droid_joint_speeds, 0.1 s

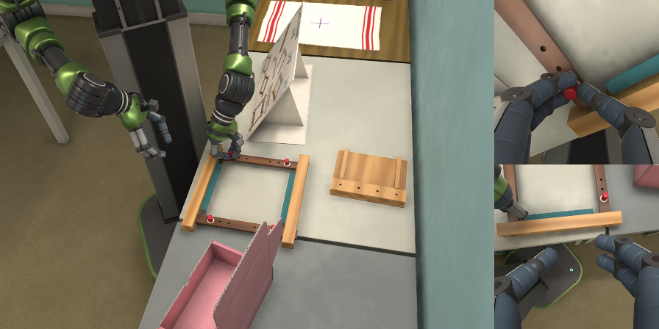R joints -20 -37 125 44 -90 42, 234 -51 189, 34 36 -87, 82 -57 8, 40, tips 0 -29 145, 12 28 147, -12 28 146. L joints -24 -35 102 35 -50 111, 191 127 34, -5 9 -99, 27 -96 -10, 2, tips 0 8 143, 12 -8 146, -12 -13 147. Torso joints 821. Base. Camera 1054 -60 1008, -63 17 -76, 34 94 -6

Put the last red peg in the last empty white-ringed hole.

[0.00, 0.00, 0.01, 0.00, 0.00, 0.00, 0.68, 0.000, 0.000, 0.000, 0.000, 0.000, 0.000, 0.000, 0.000, 0.000, -0.01, 0.00, 0.01, 0.00, 0.00, 0.01, 0.91, 0.000, 0.020, -0.003, 0.000, -0.025, -0.002, 0.000, -0.018, 0.001, -0.001, 0.000, 0.000, 0.00]
